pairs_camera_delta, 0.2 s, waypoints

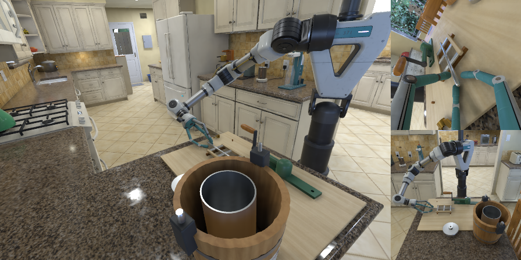R 69 65 931, 63 66 -41, -26 67 69, 24, tips 0 -18 200, 16 9 200, -16 9 199. Base. Camera 497, -6 -90 -43

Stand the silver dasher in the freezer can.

position x=-1 y=+1 z=+0 rotation rx=+0.4 ry=-0.3 rz=+0.3 grip=+1 thumb thumb_x=+0 thumb_y=+0 thumb_z=+0 index index_x=+0 index_y=+0 index_z=+0 middle middle_x=+0 middle_y=+0 middle_z=+0 | base forward=+0 left=+0 turn_left=+0.0
